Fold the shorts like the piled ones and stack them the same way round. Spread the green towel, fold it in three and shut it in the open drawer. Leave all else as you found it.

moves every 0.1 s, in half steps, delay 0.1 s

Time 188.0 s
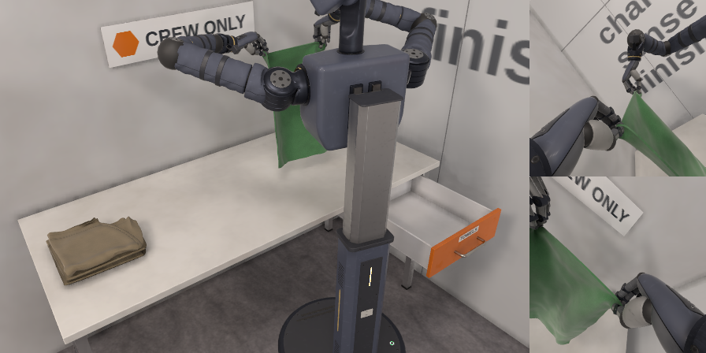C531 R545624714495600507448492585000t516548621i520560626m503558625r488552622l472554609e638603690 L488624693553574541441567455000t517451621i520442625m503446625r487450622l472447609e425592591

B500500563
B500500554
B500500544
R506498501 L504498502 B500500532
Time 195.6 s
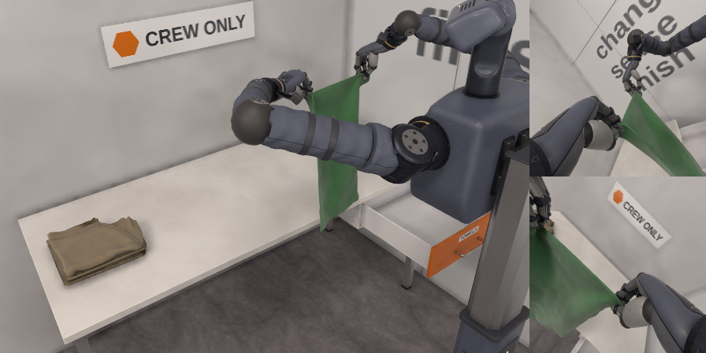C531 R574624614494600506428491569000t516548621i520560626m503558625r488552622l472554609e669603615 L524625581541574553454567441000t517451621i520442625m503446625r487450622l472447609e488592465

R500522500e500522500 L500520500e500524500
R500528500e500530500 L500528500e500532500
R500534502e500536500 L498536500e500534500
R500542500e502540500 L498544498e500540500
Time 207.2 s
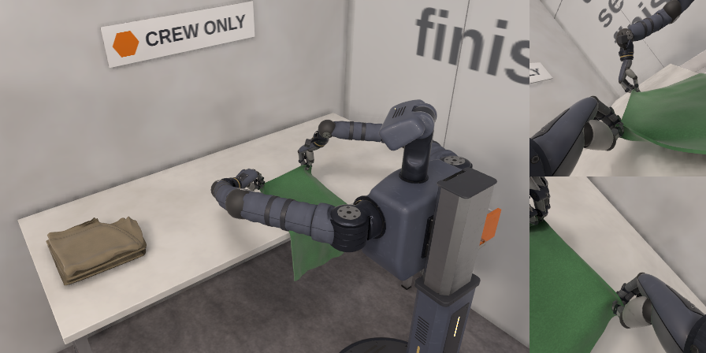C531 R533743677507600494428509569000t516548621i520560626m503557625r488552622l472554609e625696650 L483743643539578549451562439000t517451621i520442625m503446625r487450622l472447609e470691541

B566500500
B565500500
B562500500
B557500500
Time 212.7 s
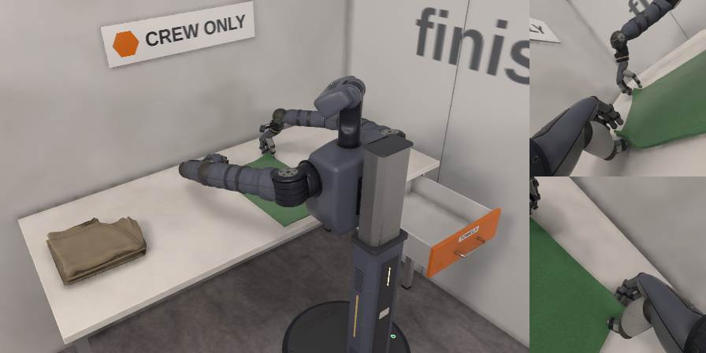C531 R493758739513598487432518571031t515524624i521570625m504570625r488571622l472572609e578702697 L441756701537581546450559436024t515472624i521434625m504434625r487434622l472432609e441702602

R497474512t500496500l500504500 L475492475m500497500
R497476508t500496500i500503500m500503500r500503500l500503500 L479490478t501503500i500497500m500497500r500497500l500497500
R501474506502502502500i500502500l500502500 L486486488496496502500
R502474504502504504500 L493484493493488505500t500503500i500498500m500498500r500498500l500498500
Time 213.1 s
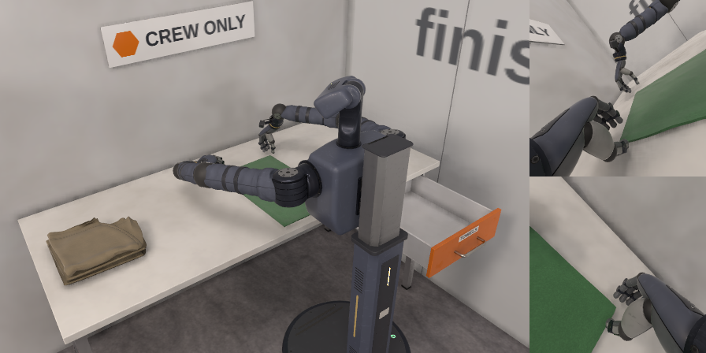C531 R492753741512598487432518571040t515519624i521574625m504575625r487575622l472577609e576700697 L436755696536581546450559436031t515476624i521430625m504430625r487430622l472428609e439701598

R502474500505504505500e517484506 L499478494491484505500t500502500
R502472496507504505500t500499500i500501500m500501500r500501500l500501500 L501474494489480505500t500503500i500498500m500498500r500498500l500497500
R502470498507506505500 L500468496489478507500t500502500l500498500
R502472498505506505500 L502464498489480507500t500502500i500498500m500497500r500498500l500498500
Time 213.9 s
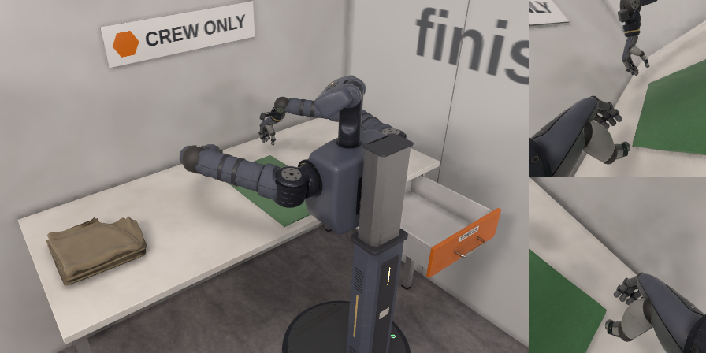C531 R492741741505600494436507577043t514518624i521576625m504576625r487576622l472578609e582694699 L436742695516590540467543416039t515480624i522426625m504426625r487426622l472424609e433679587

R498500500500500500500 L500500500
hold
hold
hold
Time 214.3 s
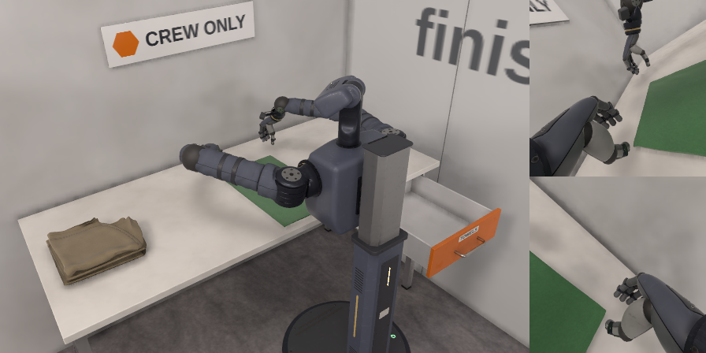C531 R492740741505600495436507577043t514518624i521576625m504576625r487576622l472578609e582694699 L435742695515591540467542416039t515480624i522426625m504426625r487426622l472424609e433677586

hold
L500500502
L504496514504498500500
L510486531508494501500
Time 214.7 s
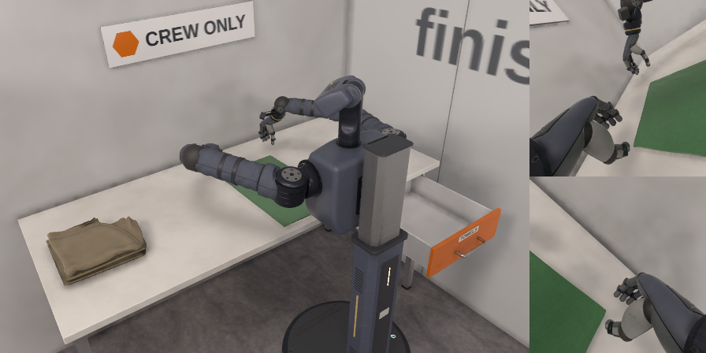C531 R492740741505600495436507577043t514518624i521576625m504576625r487576622l472578609e582694699 L435742695515590540467543416039t515480624i522426625m504426625r487426622l472424609e433677586

L514476551514490500500
L520468568520486500500
L524466580522480499500e512524535
L527464585520474498500e517526540
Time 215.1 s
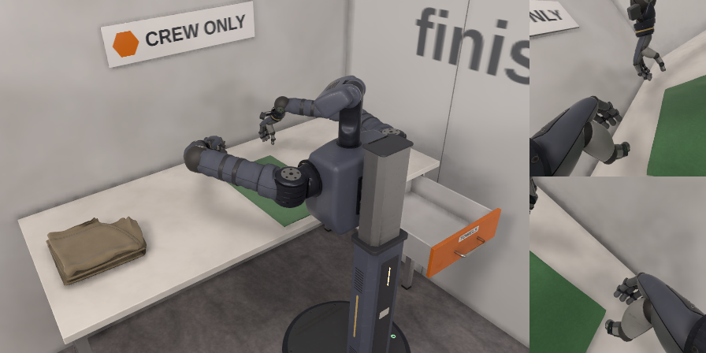C531 R492740741505600495436507577043t514518624i521576625m504576625r487576622l472578609e582694699 L439736708512585552475553419039t515480624i522426625m504426625r487426622l472424609e435680590

L529468585515470494500e521530542
L534478578509466489500
L537492568500464486500e526544545
Re500498500 L532510550488464485500e527548541
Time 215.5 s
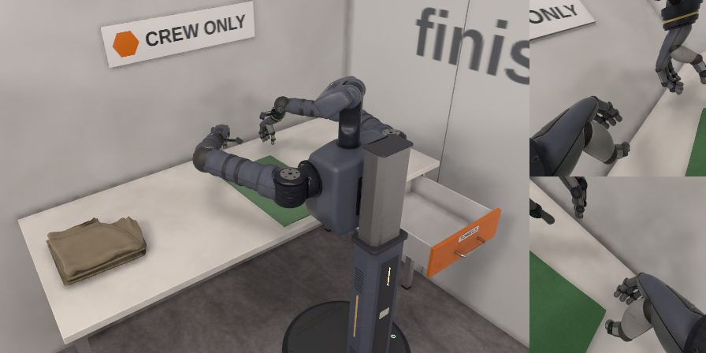C531 R492740741505600495436507577043t514518624i521576625m504576625r487576622l472578609e582694699 L446730727503580560497560420039t515480624i522426625m504426625r487426622l472424609e439686600

L523524525478466485500e524542533
L506530501470468486500e516536518
L490528481466468488500e512526515
L480526466465470492500e505512505
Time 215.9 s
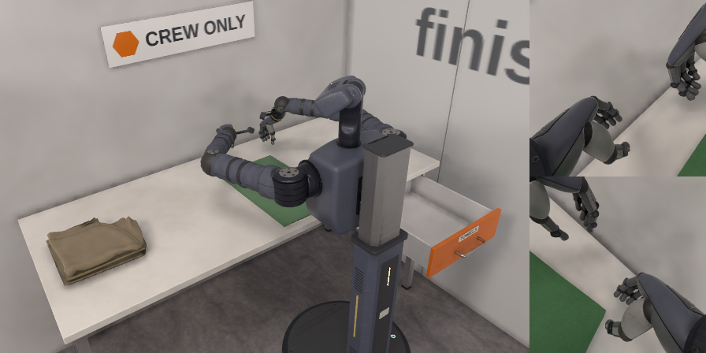C531 R492741741505600494436507577043t514518624i521576625m504576625r487576622l472578609e582694699 L449736730499589545524544413039t515480624i522426625m504426625r487426622l472424609e445694607

L475518459465472494500e502502500
R502502498 L478520452465474492500e502508502
L482514452467478492500e502506502
L488514451469482494500e502508502
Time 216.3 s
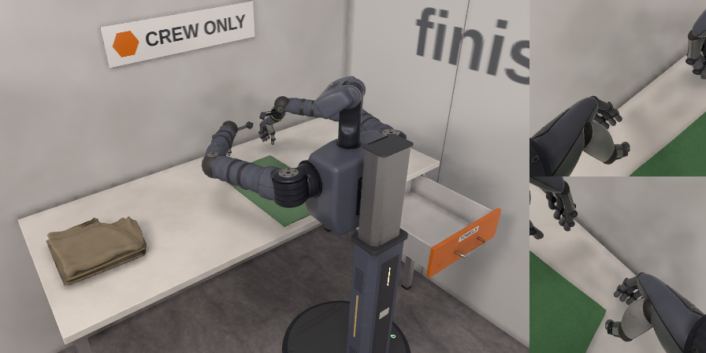C531 R492740741505600495436507577043t514518624i521576625m504576625r487576622l472578609e582694699 L444740720498598520544518412039t515480624i522426625m504426625r487426622l472424609e445697608

L492510455471486495500e502506502
L497506460475488495500e502502502
L500502470481490496500e502502502
L501502478488494497500
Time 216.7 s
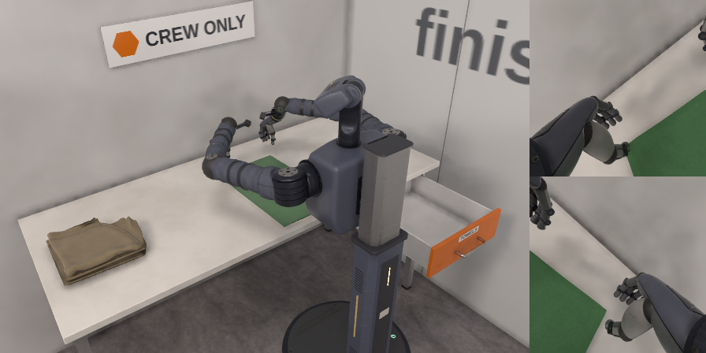C531 R492740741505600494436507577043t514518624i521576625m504576625r487576622l472578609e583694699 L442743709502600500554499416039t515480624i522426625m504426625r487426622l472424609e445698608

L501502488494498497500
hold
hold
hold
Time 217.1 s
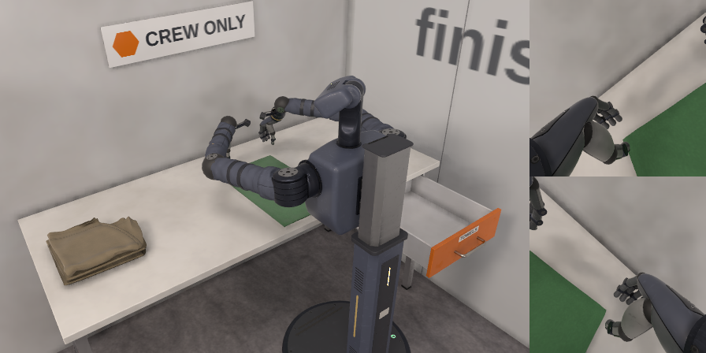C531 R492740741505600494436507577043t514518624i521576625m504576625r487576622l472578609e583694699 L442743707503600496555495417039t515480624i522426625m504426625r487426622l472424609e445698608

R500502500t501501500i500499500m500499500r500499500l500499500 L500500500m500501500
R492510497500502500500 L500506500
R483520492m500499500r500498500l500498500 L500514500t500499500r500501500l500501500
R481526490502504502500t500506500i500497500m500499500 L500520500t501494500i499502500m500501500
R483526492t500502500m500498500r500498500l501498500 L498520500t500498500m500501500r500502500l500502500
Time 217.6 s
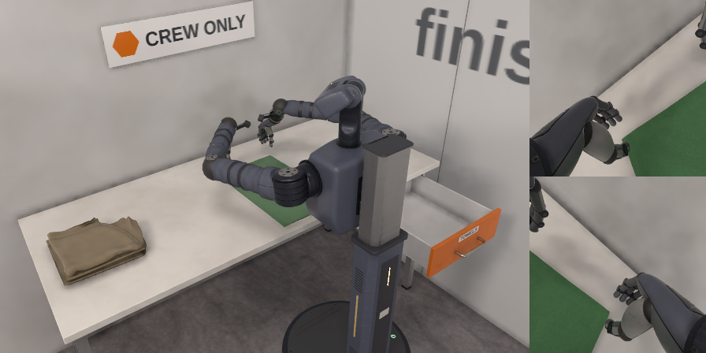C531 R490743740504600494437507577041t515519624i521575625m504575625r487575622l472577609e581695699 L442745707503600496555495417038t515480624i521426625m504427625r487426622l472424609e445699608

R485526492500504502500t500507499i500496500m500498500 L500520500498500502500t500495499i500503500m500502500
R489526493t500501500i500498500m500497500r500498500l500498500 L502520500t500501500i501500500m500501500
R494528497502504500500t500505500i500497500m500499500 L502522500500500500500i500501500m500501500
R494528499t500498500i500499500m500498500 L500524498
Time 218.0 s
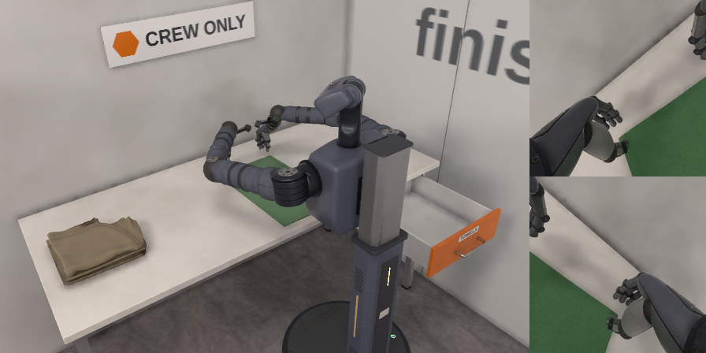C531 R487749738503600495439506579032t515524624i521571625m504572625r488573622l472575609e578698698 L442750707502600495555495417033t515476624i521429625m504428625r487428622l472426609e446701608

R496528498m500499500l500499500 L498526498
R498528498500500502500i500501500e498506500 L500528500
R500530500e500506500 L502530500
R502528500e502514498 L500530500
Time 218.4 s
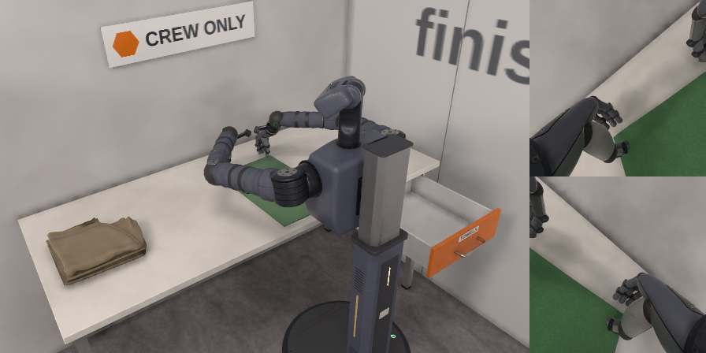C531 R486756738503600496440505580033t515523624i521571625m504571625r488572622l472574609e577701697 L442756707503600495555495417033t515477624i521429625m504429625r487428622l472426609e446704608

R502522500 L498522500
R500514500 L500514500
R500508500 L500508498
R500506498 L500506498
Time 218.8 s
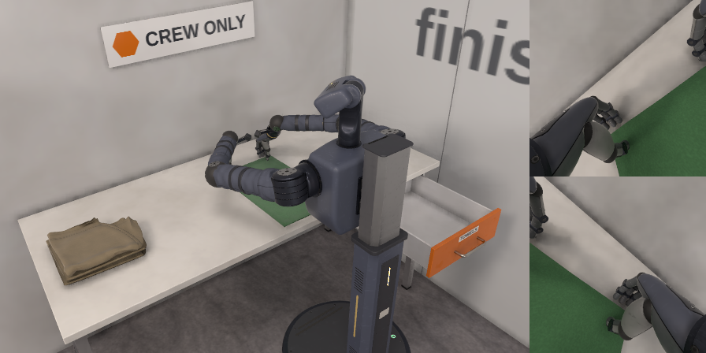C531 R486760738503600496440505580033t515522624i521571625m504571625r488572622l472574609e577703697 L442760707503600495555495417033t515477624i521429625m504429625r487428622l472426609e447706608

R500506500 L500506500
R500506500 L500506500
Li500499500
hold
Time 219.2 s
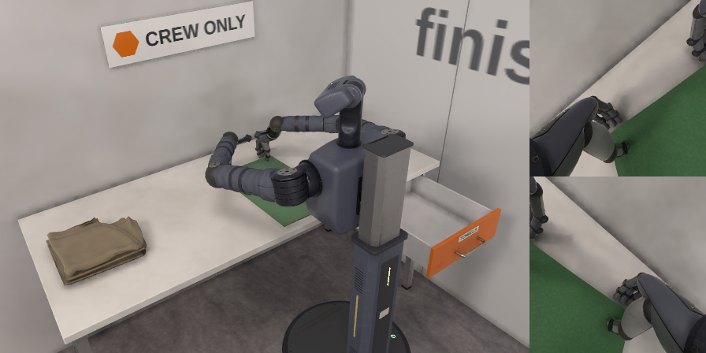C531 R486761738502600496440505580033t515522624i521571625m504571625r488572622l472574609e577704697 L442761707502600496555495417034t515477624i521429625m504429625r487428622l472426609e447707608

Rt500501501
hold
Rt500503500i500498500m500498500r500497500l500498500 Lt500498500i500502500m500502500r500503500l500503500
R502504498t500506499i500496500r500493500l500493500 L502504498t500494499r500506500l500506500
R503504496t501514497i500492499m500496499r500493500 L503504496t501484497i500507499m500504499
R503504496t502523493i499488497m500493498r500495500l500495500 L503504496t503472491i500514497m500507498r500504500l501504500
R503504496t503530488i499484495m500490497r500497500l500497500 L503504496t504464483i500520493m500511496r500503500l501503500
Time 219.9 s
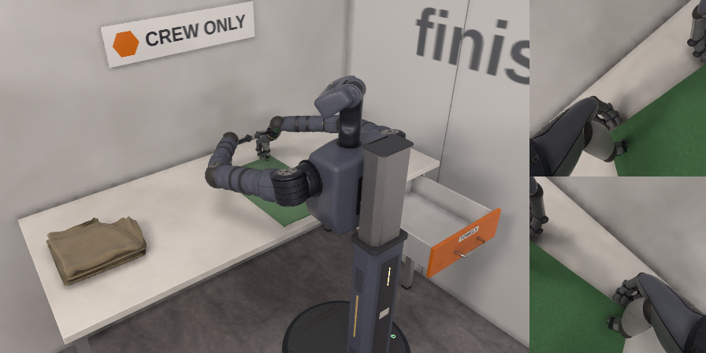C531 R487761738503600496440505580025t515528624i521567625m504569625r488566622l472568609e577704697 L443761706503600496555495417025t515472623i521432625m504431625r487433622l472431609e447707607

R503502496t503525489i499486495m500491497r500497500l500497500 L502502496t503472486i499517494m500511497r500504500l500504500
R503500496t502518491i500487495m500493498r500496500l501496500 L503500496t502482491i499514495r500504500l500504500
R503500496t502517492r500496500l501496500 L503500494t502483492r500504500l500504500
R503500496t503518491i500485495m500495499r500496500l500496500 L503500494t503482491i500516495m501506499r500504500l500504500
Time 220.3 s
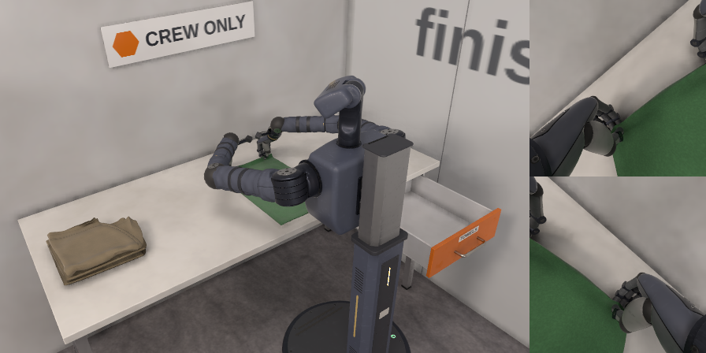C531 R487761737503600496440505580000t516545619i520560623m504559622r488562622l472564609e578704697 L443761706503600495555495417000t516454618i520439624m504440623r487437622l472435609e446707607

R503500496 L503500496m501507498r500504500
R503500496t503522488i499482493m501493498r500497500l500498500 L503500496t503480489i499519493m501508497l500503500
R503502496i498482493l500498500 L503502496t503479489i499519493m500509497r500502500
R503502496t503525486i498480492m501492498 L503502494t503476487i499521492r500502500l500502500
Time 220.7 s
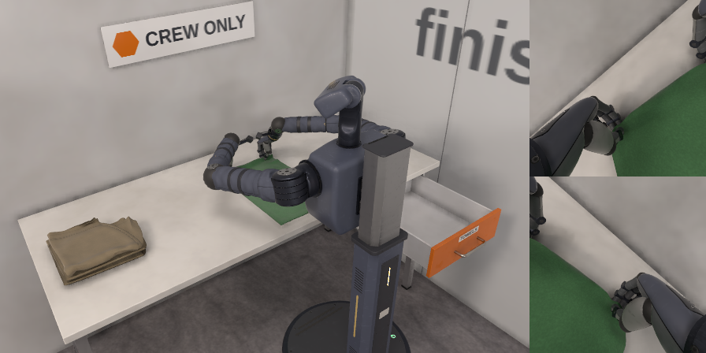C531 R488761736503600496440505580000t517545620i522560624m504558623r488558622l472560609e580704697 L444761704503600495555495417000t517454619i521439624m504440624r487442622l472440609e446708606

R503502494t503527484i498478491m500491497r500498499l500498500 Lt504473484i499523491m500510496
R503502494t504528483i499477491l500498500 L503502496t504472483i498524490m501511495r500502500l500502500
R505502495t505529482i500476490m500491496r500498500 L503502496t504472482m501511495r500502500l500502500
Ri500476490m501490496r500498500l500498500 L503502496t504471482i499525489l500502500
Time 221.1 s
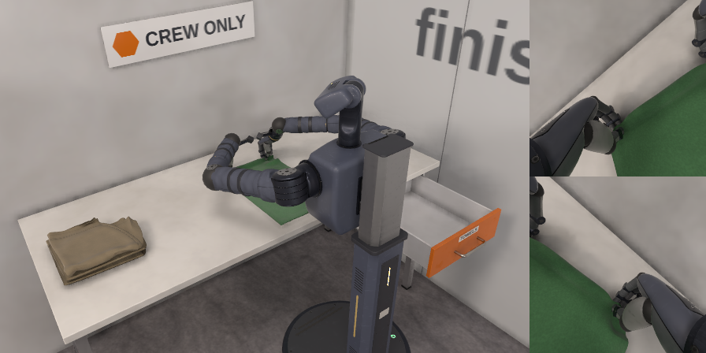C531 R489761734503600496440505580000t516546620i519560625m504556623r488555621l472557609e581704698 L445761703502600496555495417000t517453620i521439625m504442624r487444622l472442609e445708605

R502502498t502530481r500498500l500498500 Lm501511495r500502500l500502500
Rt502531481i495476489r500498500
Rm500491496l500498500 Li501526489
Ri496475489r500499500
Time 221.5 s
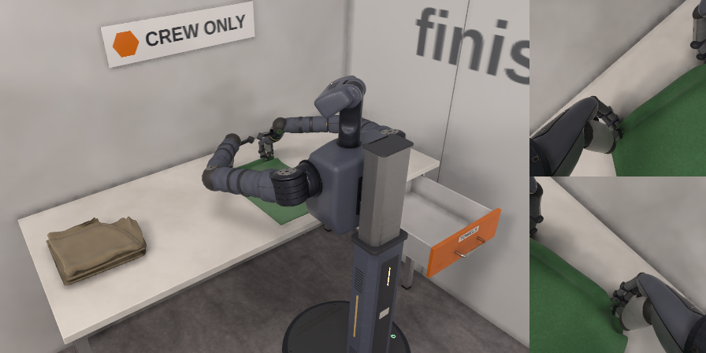C531 R489761734503600496440505580000t519546620i524559625m505555623r488553622l472555609e581704698 L445761703503600496555495417000t517453620i518439625m504444624r487446622l472444609e445708604

Rr500499500
Rt503531480m501490495 Lt502470481m500511495l500501500
Rt504532480i498474488r500499500 Lt502470481r500501500
Li498526488
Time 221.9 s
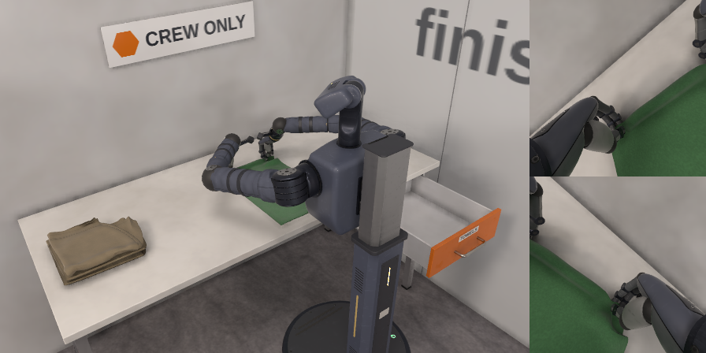C531 R489761734503600496440505580000t517546621i521559625m504554624r488552622l472554609e581704698 L445761703503600496555495417000t519453620i522439626m504444624r487447622l472445609e445708604

Rl501499500
Ri497473488r500499500 L500504500i498527488
Rm500489495 Lt503470481
hold
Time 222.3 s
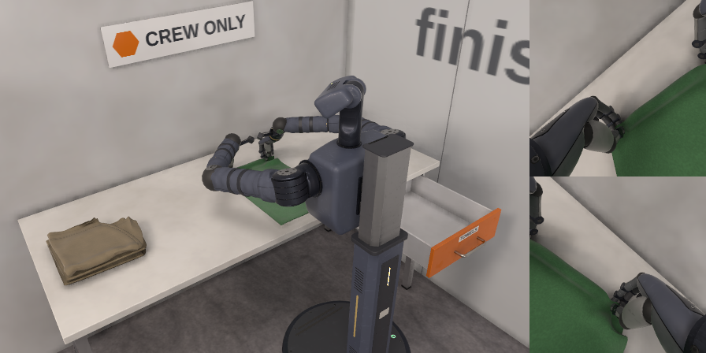C531 R489761734503600496440505580000t518546621i522559626m505554624r487551622l473553609e581704698 L445761703502600496555495417000t519453620i521439626m504445624r487448622l472446609e445708604

R500500500t504533479l500499500 L502500500
R503480496504502502500r500499500 L504480498502500502500
R507458491507502505500i498472487 L507456493507500505500m501510495r500501500l500501500e484478486
R510446487509500507500t504534478 L508444487509500507500t502469480e479472478
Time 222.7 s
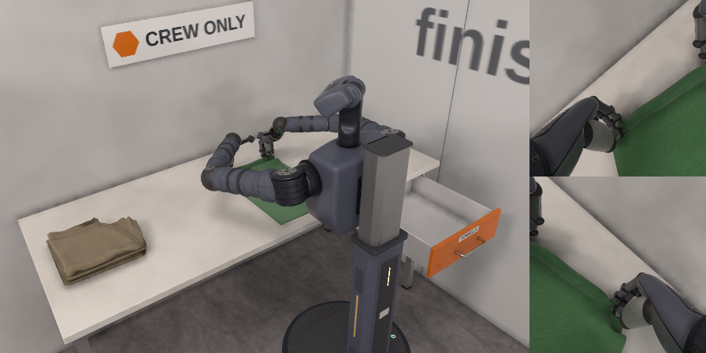C531 R490758733502600498441503580000t518546621i522559626m504554624r487550622l473552609e582703698 L445758702502600497555497417000t520453620i523439626m504445624r487448622l472446609e444707604

R514446480509500507500m501489494e531472510 L514446480509500507500i497528488
R515452476509500505500i498472487 L515454476509500505500
R519458474507500505500 L519458474508500503500
R522462467507500505500l500499500 L522460469507500505500m500511495
